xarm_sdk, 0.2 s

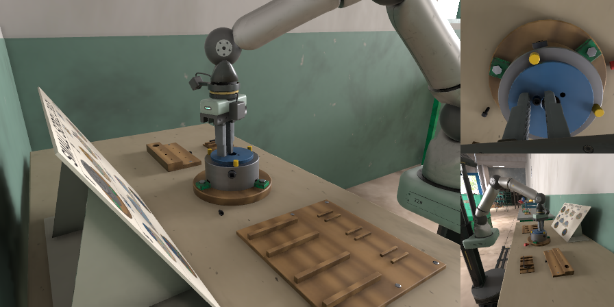R 567 -248 100, 0 -1 -100, -91 -41 0, 16. Camera 905 367 348, -47 -82 -35, -86 50 -2
arm.set_servo_cartesian([566.8, -248.0, 99.9, -179.9, -0.4, -66.0])
arm.set_gripper_position(121)

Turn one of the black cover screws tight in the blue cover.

arm.set_servo_cartesian([566.9, -248.0, 99.9, -180.2, 0.1, -38.0])
